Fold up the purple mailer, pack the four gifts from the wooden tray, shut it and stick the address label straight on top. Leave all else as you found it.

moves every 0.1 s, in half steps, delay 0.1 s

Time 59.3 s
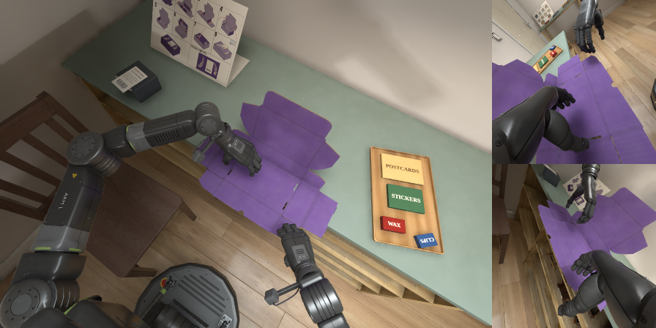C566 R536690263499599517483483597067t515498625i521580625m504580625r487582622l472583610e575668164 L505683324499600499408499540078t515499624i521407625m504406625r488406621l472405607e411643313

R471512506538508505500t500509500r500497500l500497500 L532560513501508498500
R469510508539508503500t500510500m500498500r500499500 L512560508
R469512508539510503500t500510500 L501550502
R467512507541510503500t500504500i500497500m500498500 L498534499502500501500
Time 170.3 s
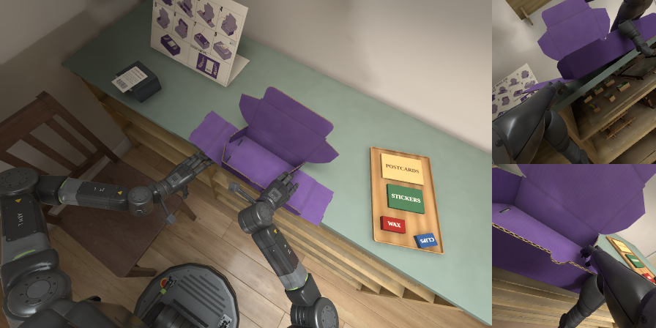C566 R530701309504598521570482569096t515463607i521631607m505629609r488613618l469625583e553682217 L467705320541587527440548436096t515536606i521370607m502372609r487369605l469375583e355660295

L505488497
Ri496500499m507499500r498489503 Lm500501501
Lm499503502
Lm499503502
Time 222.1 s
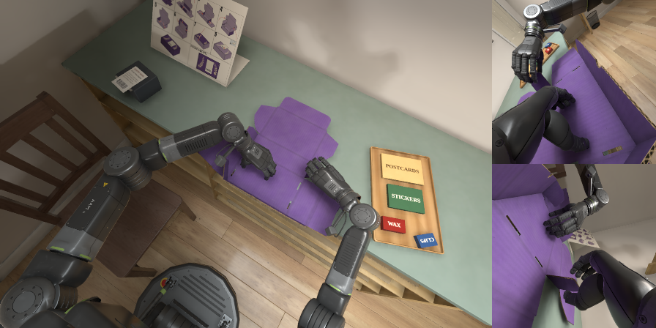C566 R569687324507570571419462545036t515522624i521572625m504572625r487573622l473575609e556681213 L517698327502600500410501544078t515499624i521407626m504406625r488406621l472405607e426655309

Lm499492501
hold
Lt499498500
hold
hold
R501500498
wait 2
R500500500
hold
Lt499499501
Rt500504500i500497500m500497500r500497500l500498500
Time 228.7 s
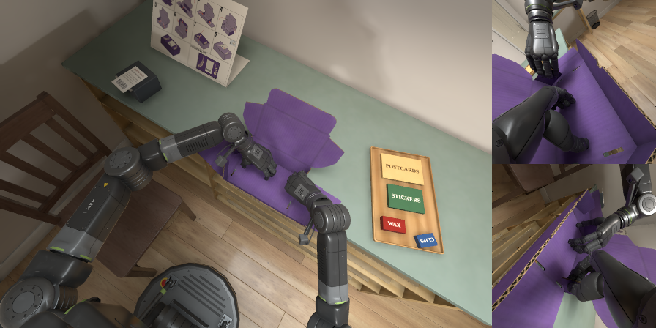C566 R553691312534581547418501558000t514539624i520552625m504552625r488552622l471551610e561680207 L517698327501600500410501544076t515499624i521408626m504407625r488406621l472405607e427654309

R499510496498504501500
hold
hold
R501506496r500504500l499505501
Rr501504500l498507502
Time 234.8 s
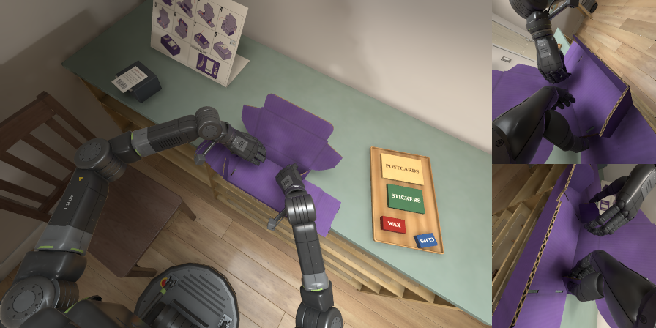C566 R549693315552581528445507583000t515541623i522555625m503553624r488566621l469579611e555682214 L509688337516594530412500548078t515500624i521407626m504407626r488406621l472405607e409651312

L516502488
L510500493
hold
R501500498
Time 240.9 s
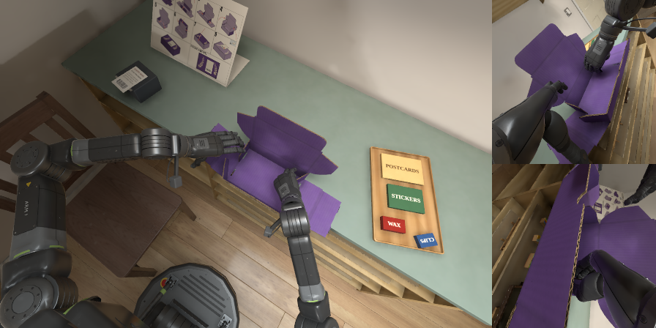C566 R548696314554575539445497583000t514541623i521554625m503553624r488566621l469579611e555688207 L484675328523596516408527472096t516536607i521370607m504369608r487369605l469375583e374648307

L446526491502466480500
L449530490503466480500
L455538483508466479500
L465546476512470479500
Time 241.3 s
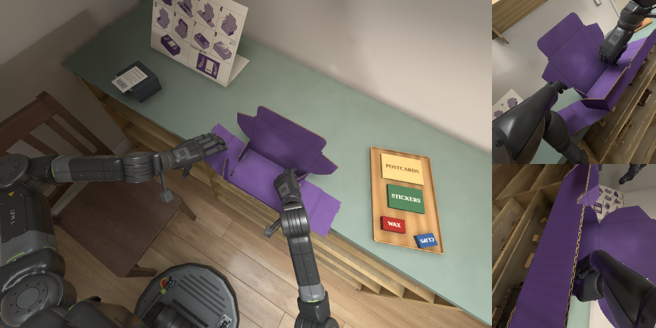C566 R548696314554575539445497583000t514541623i521554625m503553624r488566621l469579611e555688207 L473681326532592524422540451096t516536607i521370607m504369608r487369605l469375583e360652300

L478556467517476476500
L488564461522478475500
L493568459526480474500
L496568462526480474500
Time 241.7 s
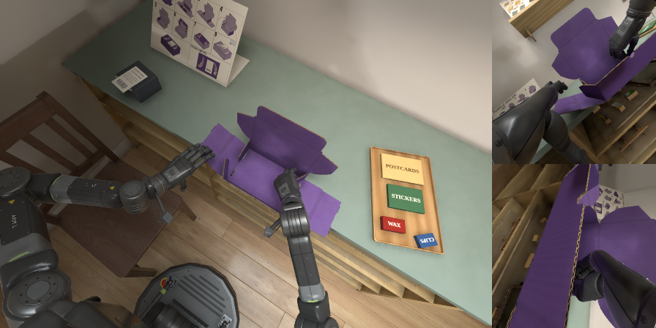C566 R548696314554575539445497583000t514541623i521554625m503553624r488566621l469579611e555688207 L468692321541582540440557444096t516536607i521370607m504369608r487369605l469375583e355661294

L498570470524484475500
L502572478521490477500
L506572485521494479500
L509572490518498480500
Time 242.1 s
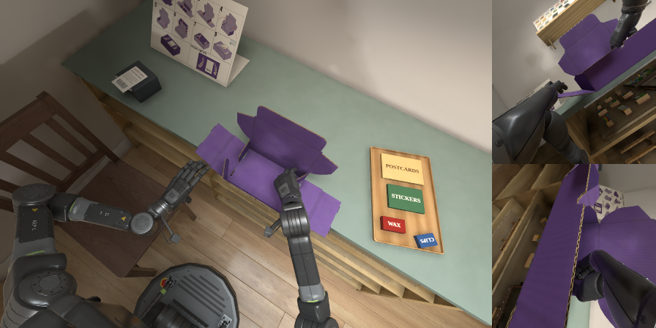C566 R548696314554575539445497583000t514541623i521554625m503553624r488566621l469579611e555688207 L467706315549566557458575449096t516536607i521370607m504369608r487369605l469375583e357678288

L509566496514498485500
L508558500511500491500
L508540502506500493500
L506528502
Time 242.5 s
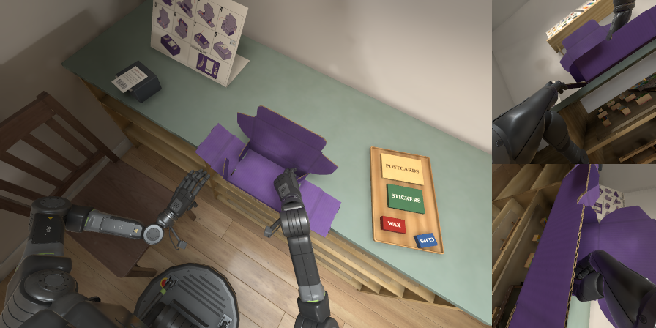C566 R548696314554575539445497583000t514541623i521554625m503553624r488566621l469579611e555688207 L469719315554554564468584456096t516536607i521370607m504369608r487369605l469375583e361689283

L504512501502500501500
hold
L500498500
hold
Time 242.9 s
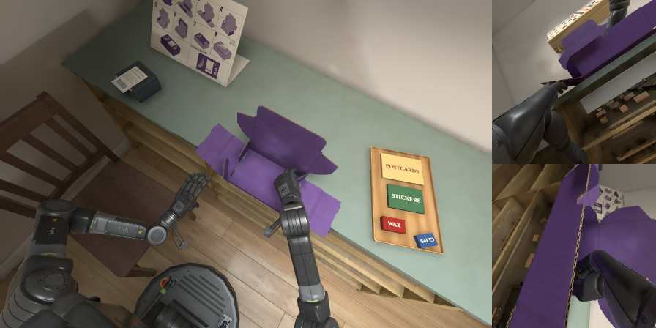C566 R548696314554575539445497583000t514541623i521554625m503553624r488566621l469579611e555688207 L470723315555553565469585458096t516536607i521370607m504369608r487369605l469375583e362691282

hold
hold
hold
L502498501
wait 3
L505498505
L509498511
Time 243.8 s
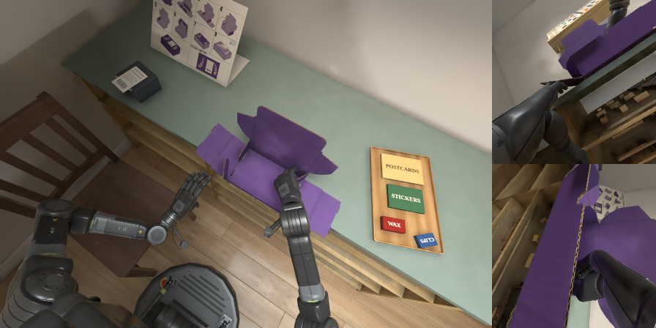C566 R548696314554575539445497583000t514541623i521554625m503553624r488566621l469579611e555688207 L470722315555553565469585458096t516536607i521370607m504369608r487369605l469375583e362691282

L515498521
L520500531
L525498536
L525498536
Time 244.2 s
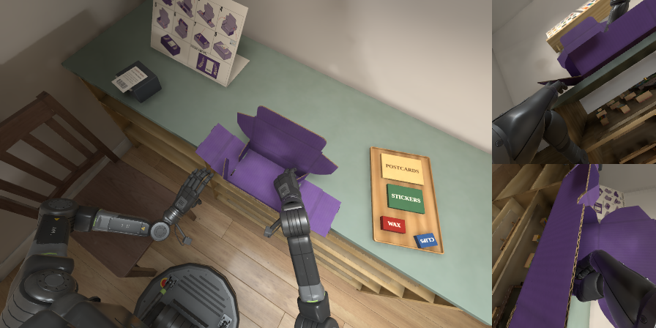C566 R548696314554575539445497583000t514541623i521554625m503553624r488566621l469579611e555688207 L472723319555553565469585458096t516536607i521370607m504369608r487369605l469375583e364692283

L522496533500502500500
L518496526498502499500e515494514
L510488517495504503500
L504478507492508506500
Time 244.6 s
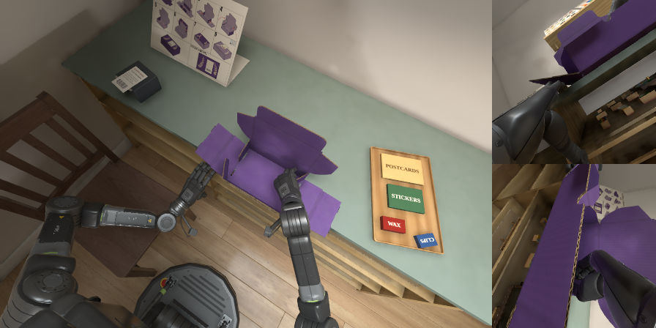C566 R548696314554575539445497583000t514541623i521554625m503553624r488566621l469579611e555688207 L477722326556553564468585458096t516536607i521370607m504369608r487369605l469375583e368692285

L498466501487516511500
L497456497481520515500
L495450495476522518500
L496452491474522520500
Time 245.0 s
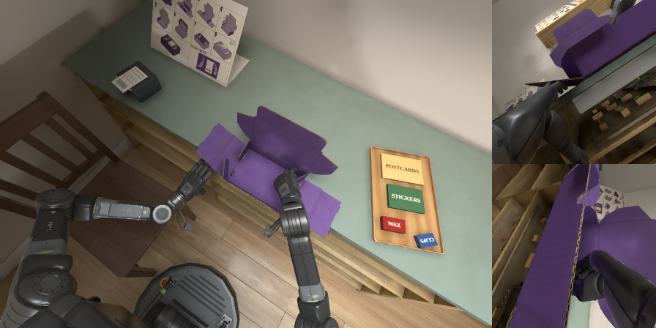C566 R548696314554575539445497583000t514541623i521554625m503553624r488566621l469579611e555688207 L477717327557562554459578454096t516536607i521370607m504369608r487369605l469375583e364684289

L497454487474520520500
L499456487474520520500
L502458486474518520500
L502462486474516520500
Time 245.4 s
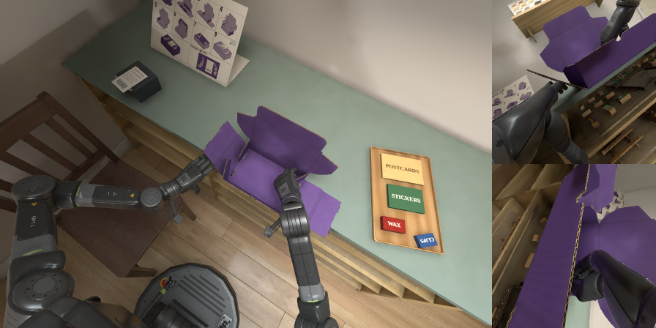C566 R548696314554575539445497583000t514541623i521554625m503553624r488566621l469579611e555688207 L476709324554578533442562448096t516536607i521370607m504369608r487369605l469375583e359670294

L503470488479514515500
L502480492485510510500
L502488494
L501494496
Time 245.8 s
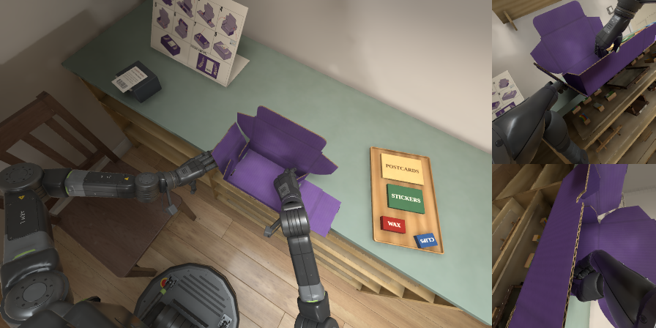C566 R548696314554575539445497583000t514541623i521554625m503553624r488566621l469579611e555688207 L476703322547587516431548446096t516536607i521371607m504369608r487369605l469375583e359659298

hold
Li501499499
hold
hold
Li501499500
Li502498500
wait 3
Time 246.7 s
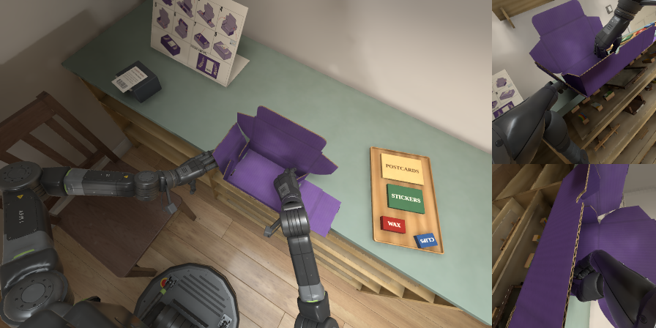C566 R548696314554575539445497583000t514541623i521554625m503553624r488566621l469579611e555688207 L476703321547587515430547446096t516536607i521369607m504369608r487369605l469375583e359658298

L503496497499502502500i501500499
L504494495498502501500
L504492493495504503500
L504490493495506505500e506476508
L506486493492506508500i502500500e511472511
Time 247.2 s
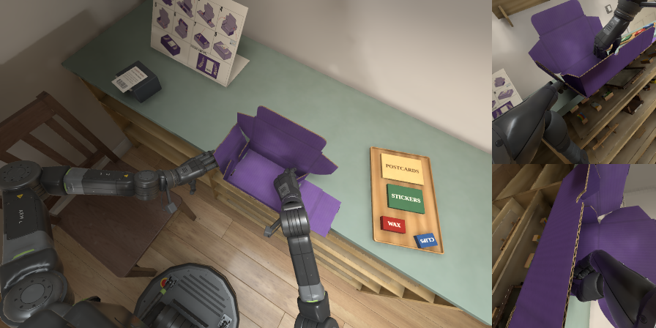C566 R548696314554575539445497583000t514541623i521554625m503553624r488566621l469579611e555688207 L476702321546588513429545445096t516536607i520370607m504369608r487369605l469375583e359657298

L508484492490506507500e509472511
L508486492490508507500
L507486491492508506500
L506490493495506505500i503499499
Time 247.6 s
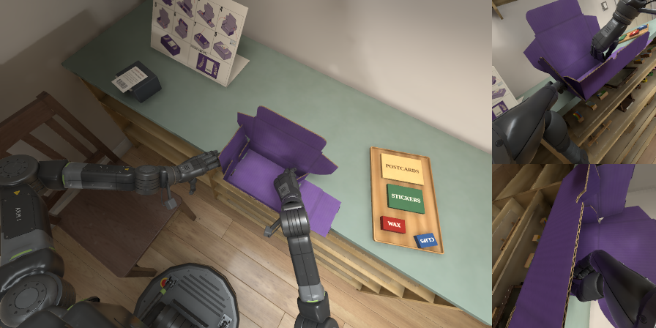C566 R548696314554575539445497583000t514541623i521554625m503553624r488566621l469579611e555688207 L477700320542590505425538446096t516536607i520371607m504369608r487369605l469375583e361652300

L505492495495504503500
Li504497499
L503496497499502502500
Li504496498
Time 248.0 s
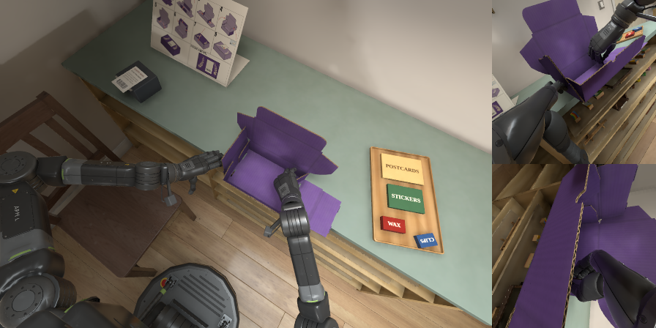C566 R548696314554575539445497583000t514541623i521554625m503553624r488566621l469579611e555688207 L478699319541591500423534446096t516536607i520372608m504369608r487369605l469375583e362650301

hold
hold
L505496497t499494505i502505505m500506505r500506505l501504505
L506494500499502502500t500488509i501511509m500512509r500512509l502509510
L508490500t500488509i501512510m500512510r500512510l502509510
